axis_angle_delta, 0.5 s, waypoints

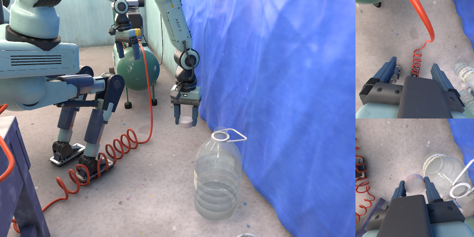R 135 -486 325, 0 0 -100, 40 -92 0, 50. L 350 0 423, 3 -9 -100, 0 -100 9, 94. Camera -561 -972 794, 70 53 -48, 60 -80 -1

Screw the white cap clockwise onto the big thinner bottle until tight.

right position: 0.1 -10.4 3.6; rotation: 0.09 0.06 0.99 3.3; gripper: 4.0
left position: 0.1 0.0 -0.5; rotation: 0.99 0.00 -0.16 0.4
